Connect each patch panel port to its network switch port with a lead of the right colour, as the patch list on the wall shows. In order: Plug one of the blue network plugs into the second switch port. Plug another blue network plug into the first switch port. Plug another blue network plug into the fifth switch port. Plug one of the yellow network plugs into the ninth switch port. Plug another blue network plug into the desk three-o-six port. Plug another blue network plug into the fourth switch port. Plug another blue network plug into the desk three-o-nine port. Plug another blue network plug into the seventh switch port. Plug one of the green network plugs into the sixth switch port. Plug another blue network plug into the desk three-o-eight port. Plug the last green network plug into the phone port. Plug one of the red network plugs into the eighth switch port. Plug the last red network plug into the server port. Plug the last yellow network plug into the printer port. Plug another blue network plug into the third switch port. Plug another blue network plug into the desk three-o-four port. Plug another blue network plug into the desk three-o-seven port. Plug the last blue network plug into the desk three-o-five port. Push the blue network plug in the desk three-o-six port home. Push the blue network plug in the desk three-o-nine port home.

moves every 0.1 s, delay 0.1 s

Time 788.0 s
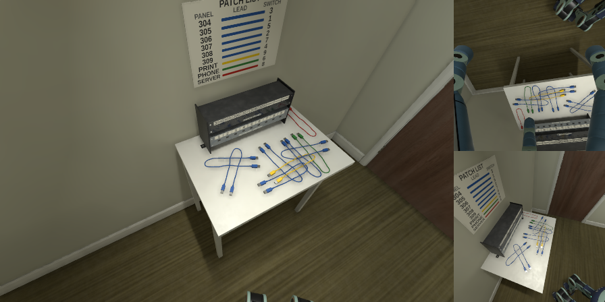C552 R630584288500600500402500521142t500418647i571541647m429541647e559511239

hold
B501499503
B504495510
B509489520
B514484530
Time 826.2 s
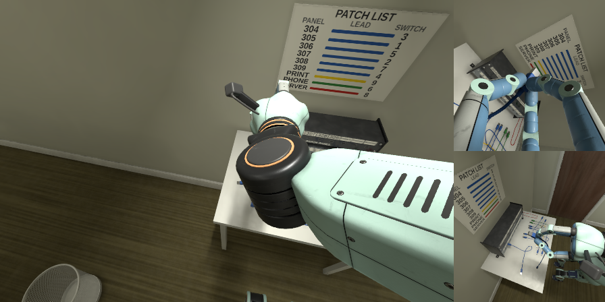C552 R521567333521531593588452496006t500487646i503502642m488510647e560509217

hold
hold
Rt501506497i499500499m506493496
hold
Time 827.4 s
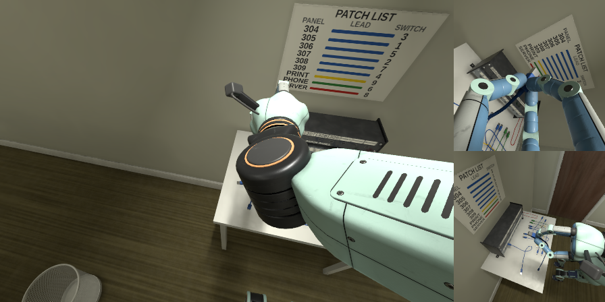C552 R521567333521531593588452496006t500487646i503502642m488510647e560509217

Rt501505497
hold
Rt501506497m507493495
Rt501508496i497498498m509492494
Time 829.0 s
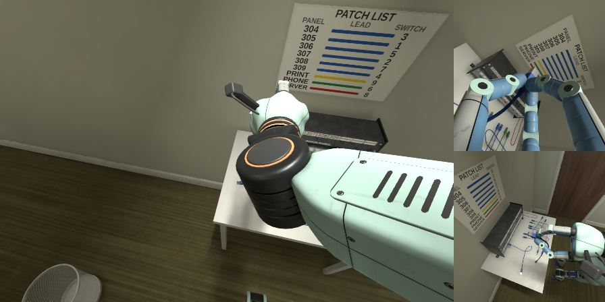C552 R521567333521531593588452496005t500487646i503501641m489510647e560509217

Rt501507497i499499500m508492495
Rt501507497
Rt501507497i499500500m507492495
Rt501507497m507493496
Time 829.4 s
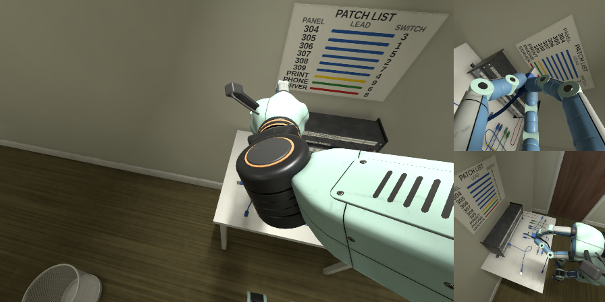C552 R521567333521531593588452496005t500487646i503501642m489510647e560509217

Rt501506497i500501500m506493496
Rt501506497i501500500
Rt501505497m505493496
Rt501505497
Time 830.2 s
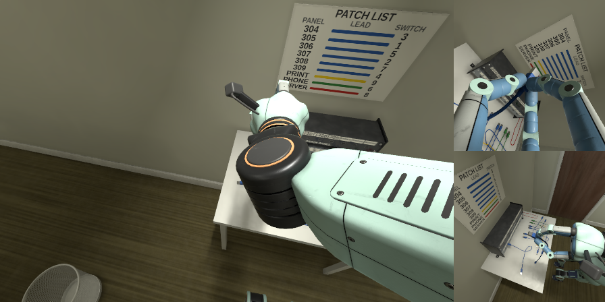C552 R521567333521531593588452496005t500487646i503502642m489510646e560509217

Rt501509496
Rt501508496i497498498
hold
Rt501508496m509491494
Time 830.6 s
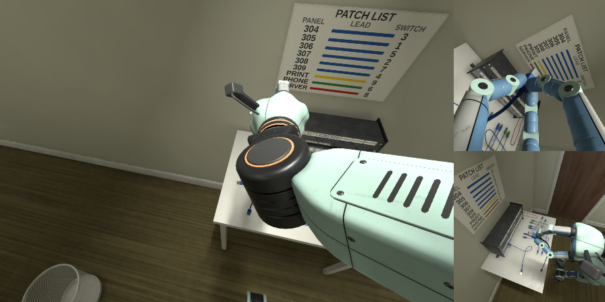C552 R521567333521531593588452496005t500487646i503502642m489510646e560509217

Rt501507497i498498499
Rt501507497m509491495
Rt501507497
Rt501507497m508492495
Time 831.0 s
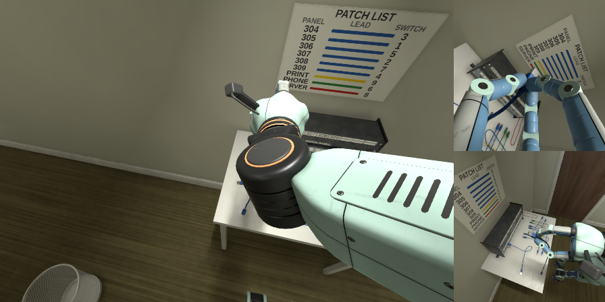C552 R521567333521531593588452496005t500487646i503502642m489510647e560509217

Ri499499499m507492495
Rt501506497m506493496
Rt501506497i500500501
Rt501506497
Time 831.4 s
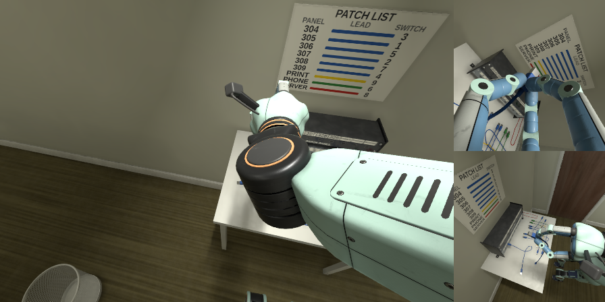C552 R521567333521531593588452496005t500487646i503502642m489510647e560509217

Rt501506497
Rt501505498m505493497
Rt501505498i500500499
Rt501504498m504494497
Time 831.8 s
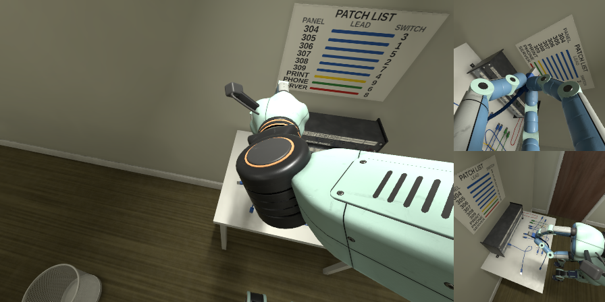C552 R521567333521531593588452496006t500487646i504502643m488510647e560509217

Rt501504498i501500500
Rt501504498
Rt501505498m505494497
Rt501506497i499500499m506494496
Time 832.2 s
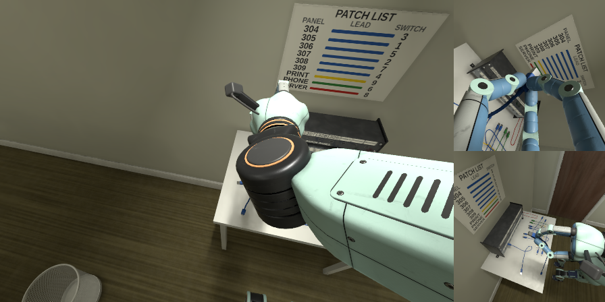C552 R521567333521531593588452496007t500487646i504502643m488510647e560509217

Rt501506497
Rt501506497i498499499
Rt501506497i498499499m507493496
Rt501507497i497498498m508492495
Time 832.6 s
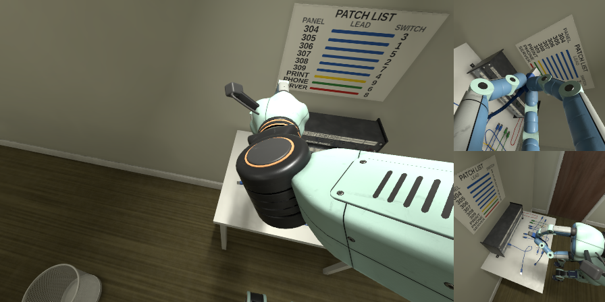C552 R521567333521531593588452496006t500487646i504502642m488510647e560509217

Rt501507497
Rt501507497
Rt501507497
hold
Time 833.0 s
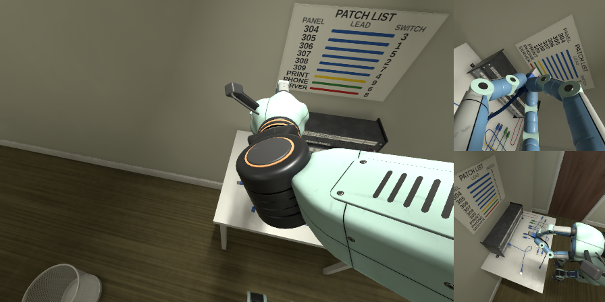C552 R521567333521531593588452496005t500487646i503502642m489510646e560509217

hold
R502505503
R503510505499500500500
R504513506498500500500
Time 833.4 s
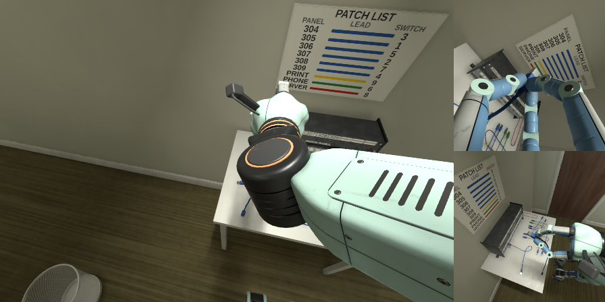C552 R522569334521531593588452496005t500487646i503502642m489510646e559509218

R504514505497500501500t501506497i499499500
R505517506497500501500
R505521509496500501500
R507530514495500501500
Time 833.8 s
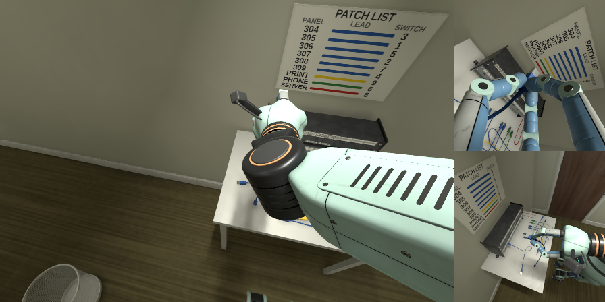C552 R524577337520536591588453499005t500487646i503502642m489510646e556508221

R510539519493500501500t501506497i499500499m507493496
R511544520492500502500
R511546520492500502500t501507497i498499499m508492495
R511546520492500502500t501508496i497498498m510491494
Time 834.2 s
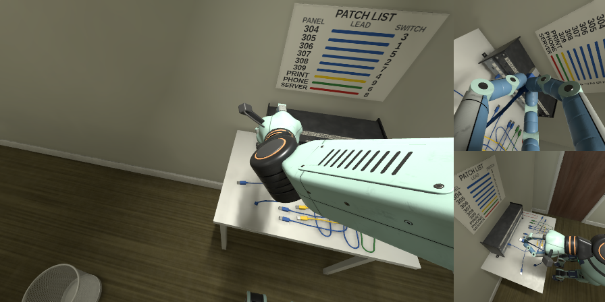C552 R528595346519546587590456504005t500487646i503502642m489510647e548509234

R511545521492500502500t501509495i495497497m512490493
R511545521493500502500t501509495
R512546521493499501500t501509496i496498498m511490494
R511545520493499501500t501509496m511490493
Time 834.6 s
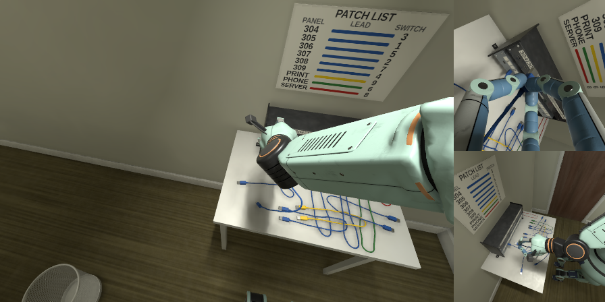C552 R533616355518556581591459509004t500488646i503502642m489510647e542514251

R510546519493500502500
R509544518495500501500
R508543517496500501500t501508496i497499498m509491494
R507542515t501507497i498499499m508491495
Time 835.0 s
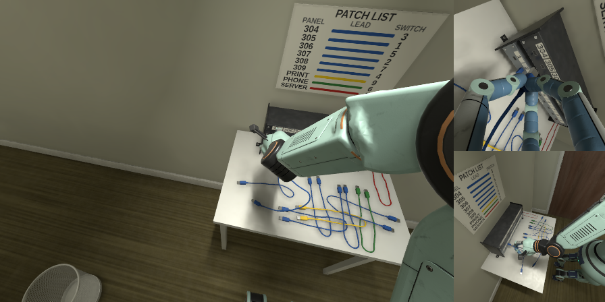C552 R537636362517563576591461512005t500487646i503502642m489510647e540523269

R507542514499500500500t501506497i498500499
R505541513t501506497m507491495
R505540513t501506497i499500499m507492495
R505541513499500500500t501506497m506492495
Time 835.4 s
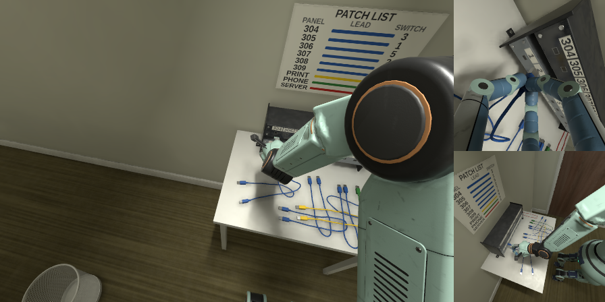C552 R540654368517564575591461512005t500487646i503502642m489510647e539535285

R505540514t501506497i499500500m506492496
R506537515t501507497m507492496
R506531516t501508496i497499499m509491494
R505519517t501508496m509490494
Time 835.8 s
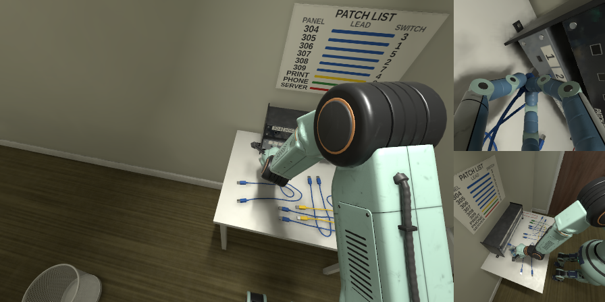C552 R542670375517565574591461513005t500487646i503502642m489510647e539549296

R504506516t501507496i498499498
R503500510t501506498i500500499m506492496
Rt501504498i502501501m504493497
Rt501505498i501501501m505492497
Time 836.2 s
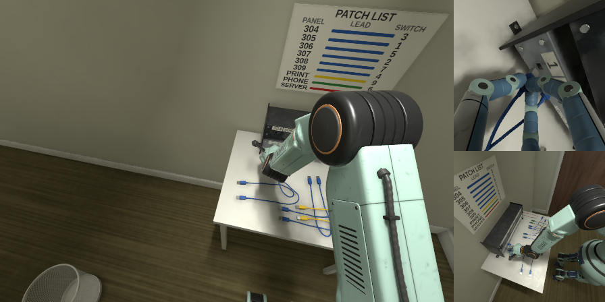C552 R543671380517565574591462513005t500487646i503502642m489510647e540551298

Rt501506497m505492496
Rt501504498i502501501m503493497
Ri503501501m503494497
Ri502500501m504493497
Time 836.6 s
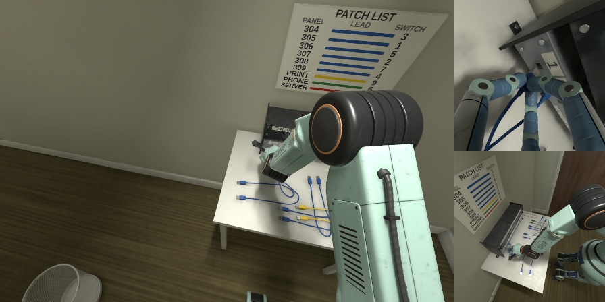C552 R543671379517565574591462513007t500487646i505503643m488510647e540551298

Rt501505497i500499500m506493496
Rt501506497i498499499m507492496
hold
Ri498499499
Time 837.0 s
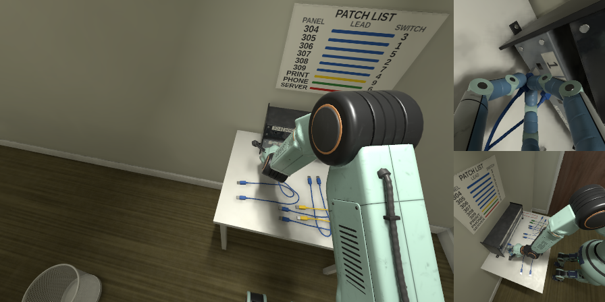C552 R543671379517565574591462513006t500487646i504502643m489510646e540551298

hold
hold
R500500502499503502500t501507497i499499499m507492495
R500500504498505503500t501509496i497498498m509490494
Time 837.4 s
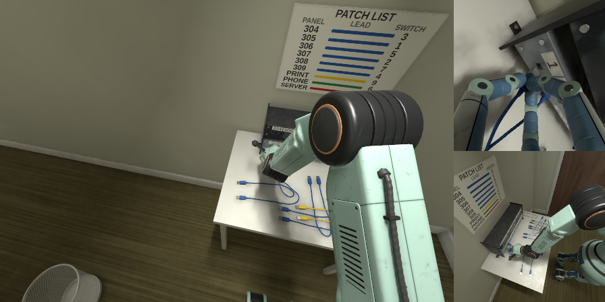C552 R543671380517565574592463511006t500487646i504502642m489510647e540551298

R500500505498506504500t501510495i495497497m511489493
R501500504498507504500t501510495
R501500502i496498498
R500500501499501501500i497499499
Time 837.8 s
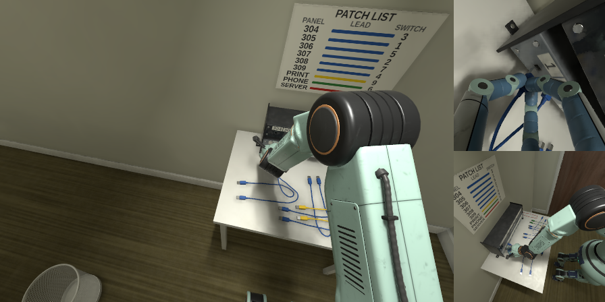C552 R544672381520568571594467505004t500487646i503501642m489509647e539551298

hold
R500499500
Rt501509496i499499499m510490493
R499499500502502499500
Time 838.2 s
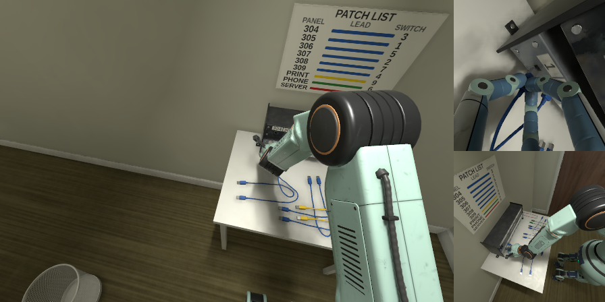C552 R544671381520568570595468505004t500487646i502501642m489510647e539551297

R499498499504504498500t501508496m509490493
R499499499503503498500i499499500m509490494
hold
hold
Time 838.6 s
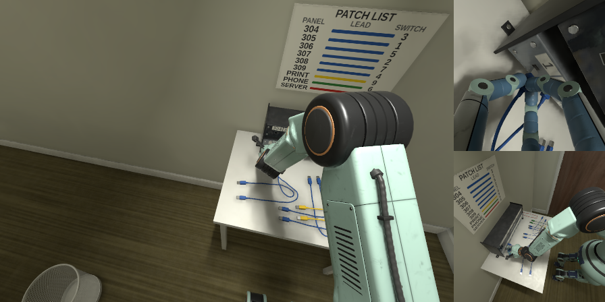C552 R543671381524565572594466500005t500487646i503501642m489510646e538552298

hold
R500499501
R500499503i500500499m508490494
R500499504
R501500504
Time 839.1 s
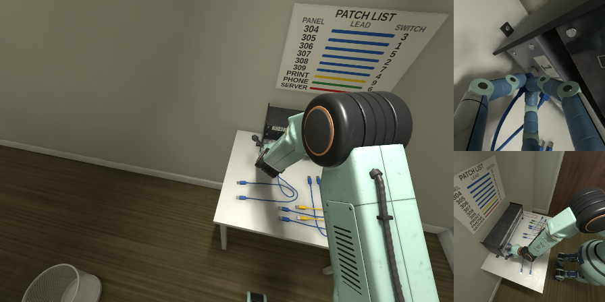C552 R543671382524565572594466500005t500487646i503502642m489510646e538552298

Ri499499500m508489494
Rt500507497i499500500m506490495
R500500501t500509496i497499499m509489494
Ri496498498m510488493
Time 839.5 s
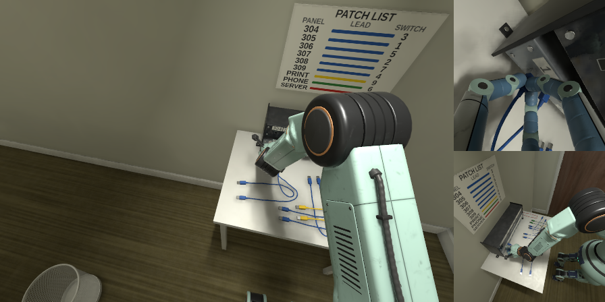C552 R544671383524565572594466500005t500487646i503501642m489509646e538552298

Rt500511495i495497497m511488492
R501500503t500512494i494497496m513487491
R501500504t500510495i497498498m511488493
R501500505t500511494i496497497m512488492
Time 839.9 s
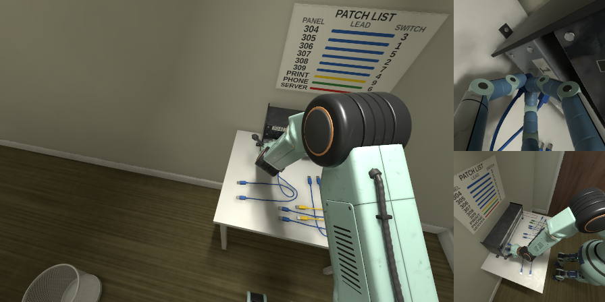C552 R544670383524565572594466500004t500487646i502501642m489509646e538552298

R501501506501500500500t500512494i495497496m513487491
hold
Rm514487490
R501500503t500513493i495496496m515487490
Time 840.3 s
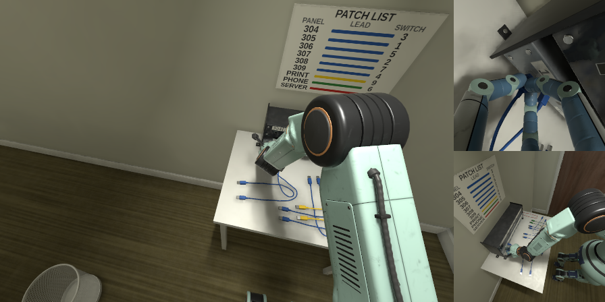C552 R544671384524565572594466500004t500487646i502501641m489509646e538553299

hold
Rt500510495i496497497m511490493
R501500502t500503498i499499499m504496498
R501500500t500499500i501501500m499500500
R502499499t500497500i503502500m497502500
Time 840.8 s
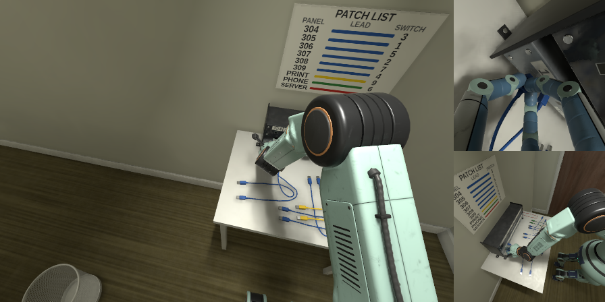C552 R544671384524565572594466500005t500486646i502500641m488509647e538553299

R502498498t500496500i505503501m496502500
R500498495
R499499491
R498501488t500499500i507504503
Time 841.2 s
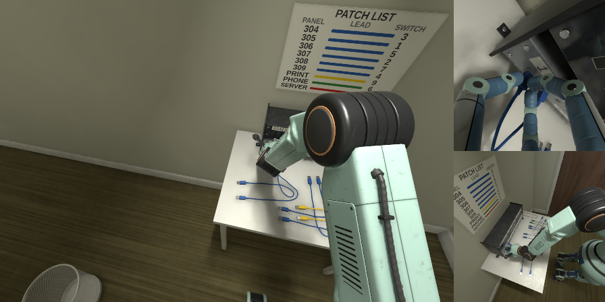C552 R544670382524565572594466500014t500482646i506503642m485511647e538551298

R499503489t500499500i508505503m499499500
R499503493i508505504m499499500
R500501498t500499501i506504503m499499500
hold
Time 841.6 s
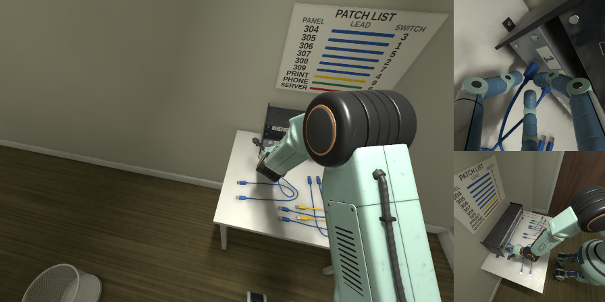C552 R544671378524565572594466500021t500481646i514508645m484510647e538551297

Ri503502501m499500500
Rt500505500i497498501m504497500
R500501499t500506500
R500502498t500506500
Rt500505500i495497500m505497500
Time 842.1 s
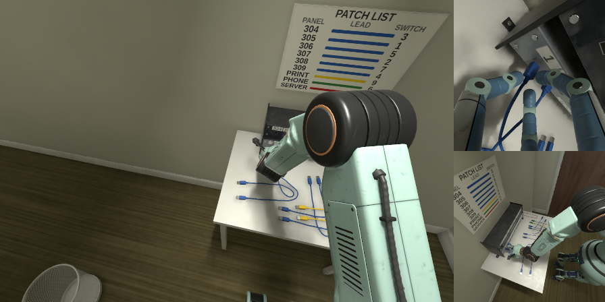C552 R544671378524565572594466500015t500485647i514508647m486508647e538551297

Rt500504498i495497497m504497498
R500500501t500510495i486492492m513493493
R500500503t500501500i499499500m501499500
R501500506i502501501m499501500
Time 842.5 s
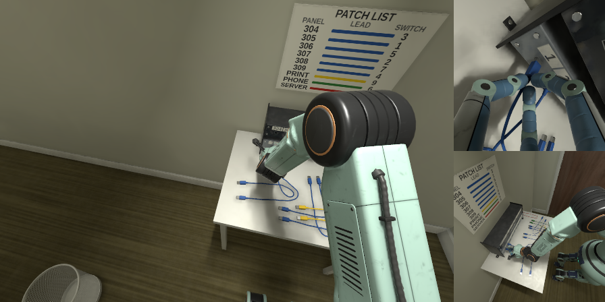C552 R544671378524565572594466500001t500491645i506503643m492505645e538551297

R502499510t500503499i498499499m504498498
R503499512t500505498i496498498m506497497
R504499512i495497497m506496497
R505499512m504496498
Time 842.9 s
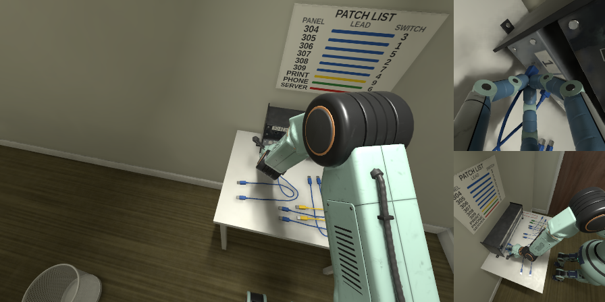C552 R544671381524565572594466500002t500491645i506504644m492506645e539552298

R505499512
Ri497499499
hold
hold
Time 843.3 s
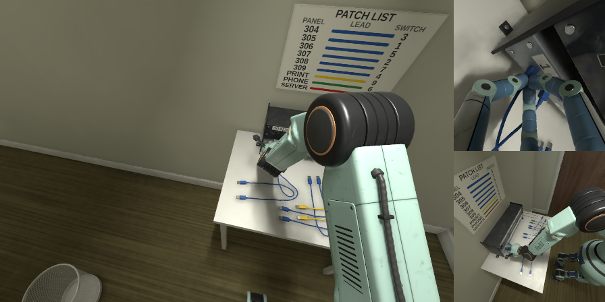C552 R545671383523566572594466501002t500490646i506503644m492504645e539552299

R503499504
R501497498t500501499i501501500m501500499
R499492492t500495500i507505502m494504501
R498487484t500490500i511507502m490506502
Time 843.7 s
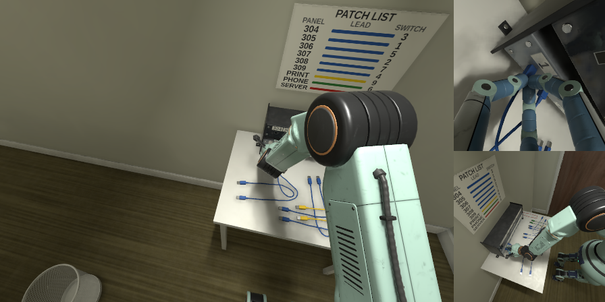C552 R544669380524565572594466500003t500489646i507504645m492504644e538550297

R503484475500499500500t500490501i510506502m490506502
R512485470499497500500i507504501
R527494471498495499500
R538505473498494499500
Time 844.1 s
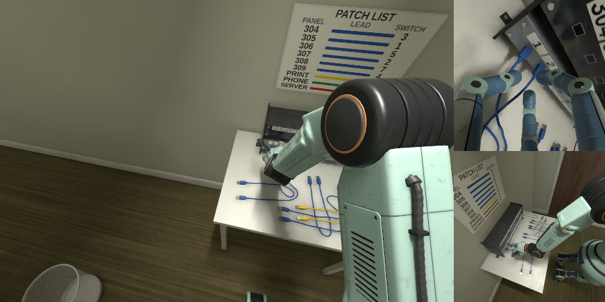C552 R550664369521566573594465505025t500480647i517510647m482510646e543542291

R543511474498494500500
R543512474498494500500
R542512474498494499500
R542514473498494499500
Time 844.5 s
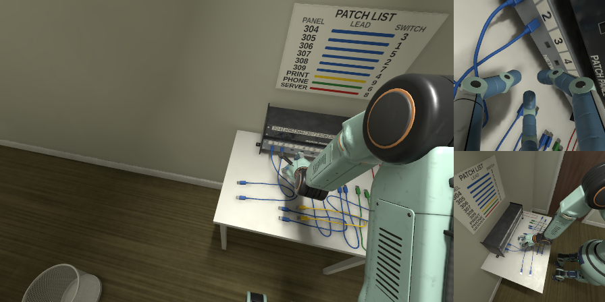C552 R568668357515567572593465514025t500480647i518510647m482510647e557542290

R542514474498494499500
R542515474498494499500
R539515476498494500500
R537514478498494500500
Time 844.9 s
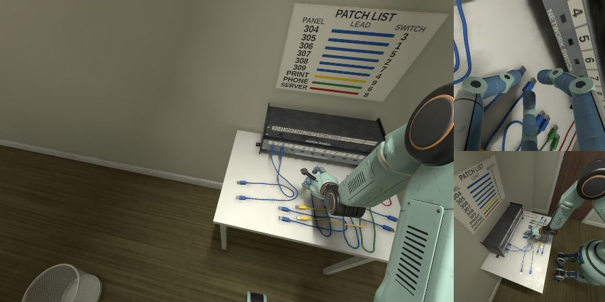C552 R585675346508569572591465523025t500480647i518510647m482510647e573545289

R529512482498496499500
R520509487499497499500
R510505493
hold
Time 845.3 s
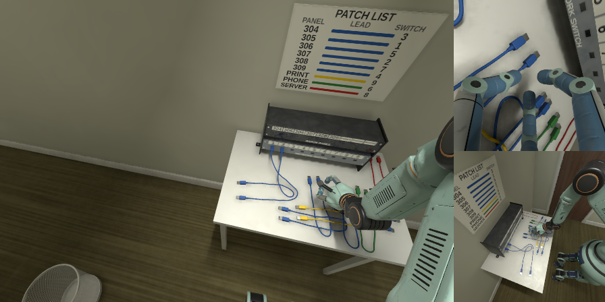C552 R594679340505570571589465529025t500480647i518510647m482510647e582548287

hold
hold
R500503509
R500507517
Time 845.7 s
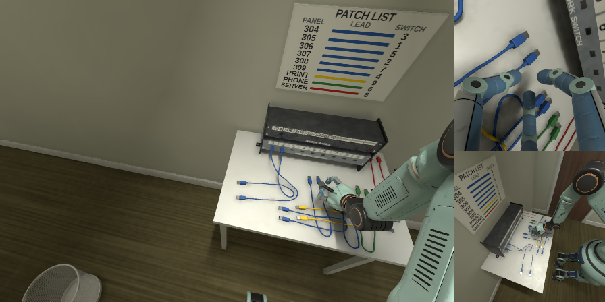C552 R595679342505570571589464528025t500480647i518510647m482510647e582549288

R500511523
R500513524
R500512518500501500500
R500511512
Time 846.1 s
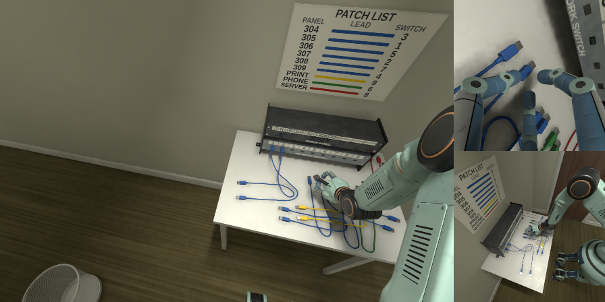C552 R595684351506571571589465528025t500480647i518510647m482510647e581555292

R500510508
R501509506
R501506503
hold
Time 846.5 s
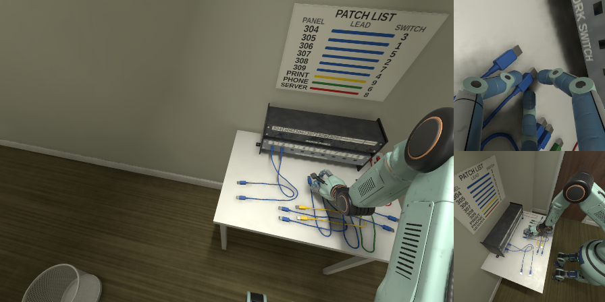C552 R595688354506570571589465528024t500482646i518510647m483511646e581558294

Rt500497501
hold
Rt500502501i496498500m503497500
hold
R501503500t500503501i496498500m503497500
Rt500503501i495497500m503498500
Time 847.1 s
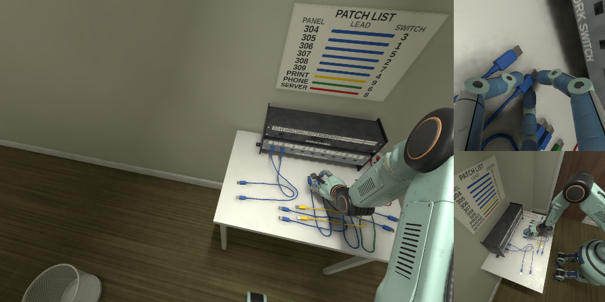C552 R595688354506570571589465528018t500485646i515509647m485509646e581558294

Rt500499500i498499499m501499499
R500502500t500502499i494497497m505496497
Rt500505497i492495494m509493494
R500500499t500507496i490494493m512492493
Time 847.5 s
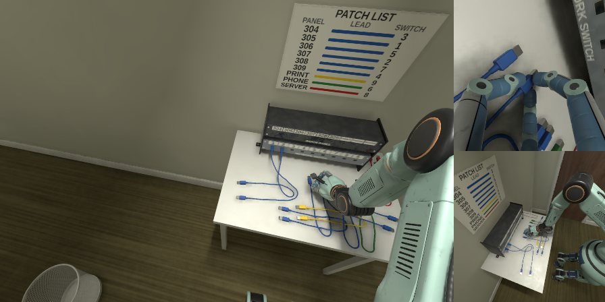C552 R595688354506570571589465528012t500486645i510506645m486509646e581559294

R500494498t500512494i486492491m517488489
R499486497t500510494i492495495m514489491
R494475499500502500500t500508496i498499499m510490493
R488467503500504500500
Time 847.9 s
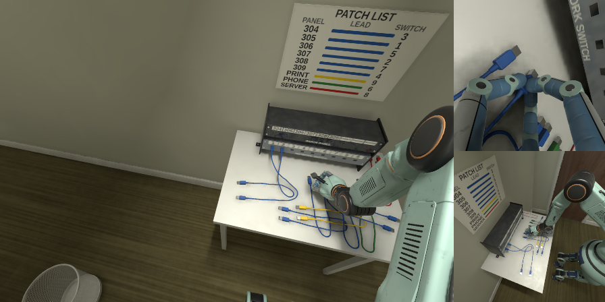C552 R594684353506570571589465527004t500487645i502501640m489509645e579553292

R483467512500506500500i500500501m510489493
R481472521501508500500
R484485529504507499500
R489497532507505498500i498500499m509488493
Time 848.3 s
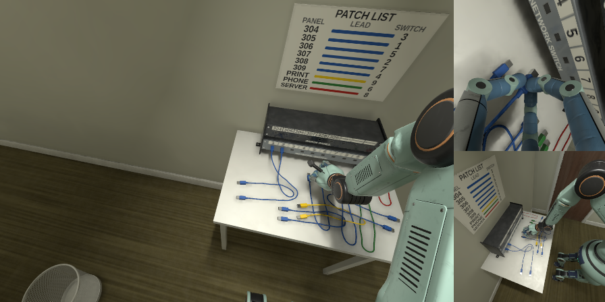C552 R588671359513569571592464518005t500487645i503502641m488509645e569545290

R496502527506502499500t500509495i497499498m510488492
R501500520
R502500510t500509496i498499499m509488493
hold
